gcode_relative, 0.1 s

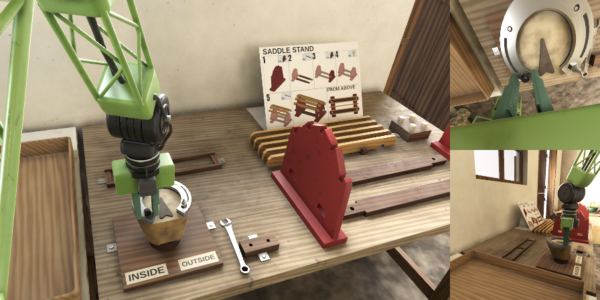R 661 97 125, 0 0 -100, 62 -79 0, 24. Base. Camera 173 -189 692, 79 21 -57, 30 -95 7

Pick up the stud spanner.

G91 G1 X0.4 Y-0.6 Z8.8 A0.0 B0.0 C0.0 S24.3
